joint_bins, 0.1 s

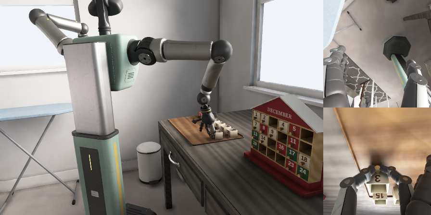R joints 37 91 -80 118 -47 -30 71, 303 -500 808, 11 -18 -98, 78 62 -3, 6, tips 0 -12 145, 23 100 131, 0 12 146, -23 97 134. L joints 8 132 0 125 -70 39 -141, 360 430 1197, 0 0 -100, 0 -100 0, 126, tips 0 76 145, 23 -74 147, 0 -74 147, -23 -74 147. Torso joints 795. Base. Camera -940 -756 1303, 88 41 -24, 40 -91 -5

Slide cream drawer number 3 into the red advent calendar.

128 128 128 128 128 128 128 0 128 123 131 128 126 130 128 135 133 128 126 129 128 128 128 128 128 128 128 255 128 128 128 128 128 128 128 128 128 128 128 128 128 128 128 128
